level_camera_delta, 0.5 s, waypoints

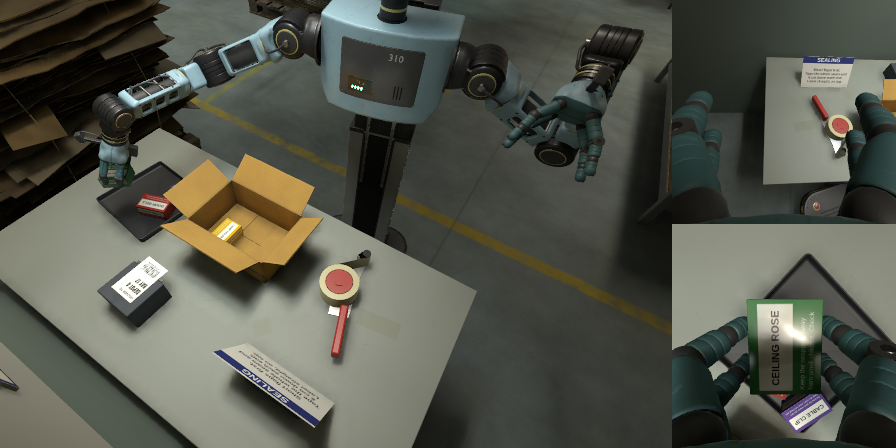R -599 751 742, -37 93 -3, -10 0 99, 51, tips 19 -33 131, 19 35 131, -19 35 131, -19 -33 131. L 387 406 479, -51 53 -68, -82 -6 56, 112, tips 19 66 131, 19 -66 131, -19 -66 131, -19 66 131. Base. Camera 914, 3 79 61, 100 -4 0

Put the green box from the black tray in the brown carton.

R592437419498422497485t500513497i500480495m500480496r500520495 L500500501500500500500 B500500500
